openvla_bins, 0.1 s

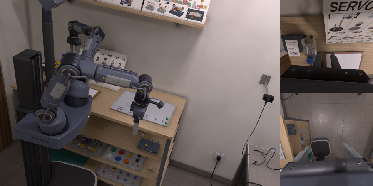R -8 150 1241, -13 84 52, -23 49 -84, 110. L -537 -335 2134, -13 84 53, 89 33 -31, 27. Base. Camera 1136, 13 -84 -52

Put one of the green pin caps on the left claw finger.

128 128 128 128 128 128 255 144 137 124 128 134 132 61 128 128 128
